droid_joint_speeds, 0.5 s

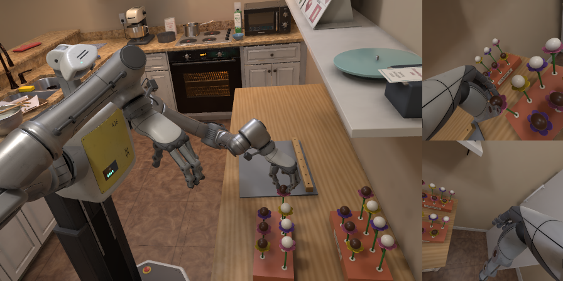R joints 111 76 -64 120 -88 103 -95, 464 -199 1348, 0 0 -100, 95 -32 0, 104, tips 9 -10 133, 25 112 135, 7 113 135, -11 113 131. L joints 39 33 -34 113 27 -92 45, 667 168 1012, 0 0 -100, -99 12 0, 20, tips 15 -32 134, 26 -68 135, 7 -68 134, -11 -46 62. Torso joints 799. Base. Camera 754 -713 1776, -31 79 -53, 95 30 -11

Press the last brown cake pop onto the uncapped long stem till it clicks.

[0.00, 0.00, 0.00, 0.00, 0.00, 0.00, 0.00, 0.00, 0.000, 0.000, 0.000, 0.000, 0.000, 0.000, 0.000, 0.000, 0.000, 0.000, 0.000, 0.000, 0.06, -0.05, -0.06, -0.13, 0.01, -0.03, -0.02, 0.95, -0.001, 0.018, 0.006, 0.001, -0.008, 0.002, 0.000, -0.008, 0.004, 0.000, 0.000, -0.002, 0.000, 0.000, 0.000, 0.000]
